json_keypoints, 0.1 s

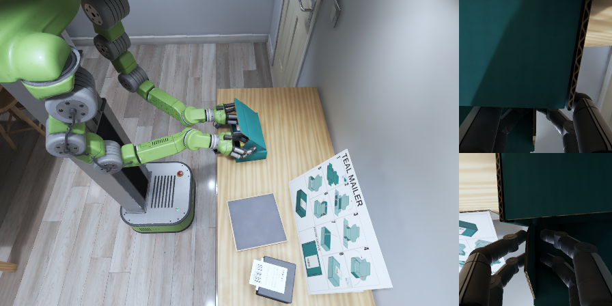R 574 -98 949, 94 6 -35, -5 100 5, 16, tips 18 -18 146, 18 14 147, -18 14 146, -18 -15 147. L 559 89 944, 98 15 -9, -16 99 -5, 0, tips 18 6 146, 18 -7 145, -18 -7 146, -18 6 146. Base. Camera 475 -674 1867, 1 51 -86, 100 -2 -1
{"right": {"points": [461.3, -105.9, 990.9, 574.4, -116.0, 948.3, 572.6, -80.3, 950.0], "thumb": [18.3, -17.5, 146.5], "index": [18.4, 14.3, 146.6], "middle": [-18.4, 13.8, 146.4], "ring": [-18.4, -14.9, 146.7]}, "left": {"points": [441.3, 70.5, 954.8, 557.8, 98.9, 943.4, 560.9, 79.1, 944.3], "thumb": [18.2, 6.3, 145.5], "index": [18.4, -7.0, 145.5], "middle": [-18.4, -7.0, 146.3], "ring": [-18.4, 5.9, 146.2]}, "base": [0.0, 0.0, 0.000]}

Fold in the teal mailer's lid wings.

{"right": {"points": [446.7, -107.0, 994.4, 560.0, -116.9, 952.2, 558.2, -81.8, 953.8], "thumb": [18.3, -16.0, 146.5], "index": [18.4, 14.9, 146.2], "ring": [-18.4, -14.4, 146.8]}, "left": {"points": [442.0, 70.6, 953.4, 558.3, 99.2, 941.5, 561.5, 79.5, 942.4], "thumb": [18.3, -7.8, 138.3], "index": [18.4, 13.0, 135.5], "middle": [-18.4, 16.0, 134.3], "ring": [-18.4, -20.1, 130.2]}, "base": [-0.1, 0.0, 0.000]}
